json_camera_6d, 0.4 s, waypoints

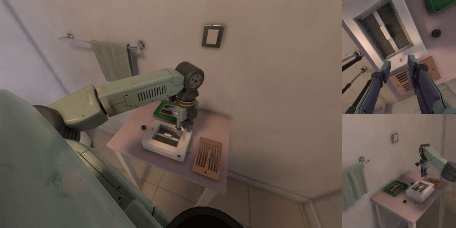R 52 67 535, 0 73 68, 78 -43 46, 34. Base. Camera 555, 0 -73 -68
{"arm": {"position": [0.052, 0.067, 0.535], "rotation": [-0.632, -0.531, 0.565, 0.775, -0.429, 0.463], "gripper": 0.034}, "base": [0.000, 0.000, 0.000]}

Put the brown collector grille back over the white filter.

{"arm": {"position": [0.129, 0.095, 0.520], "rotation": [-0.090, -0.678, 0.730, 0.996, -0.058, 0.069], "gripper": 0.034}, "base": [0.000, 0.000, 0.000]}
